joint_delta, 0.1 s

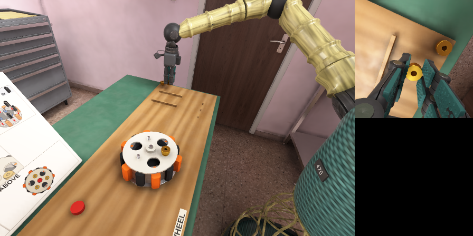R joints 133 48 33 93 118 69 18, 778 -429 69, -1 1 -100, 12 -99 -1, 22. Torso joints 509. Camera 518 389 463, 18 -78 -60, -95 -30 10

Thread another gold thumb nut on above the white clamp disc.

R499493541529490522336478
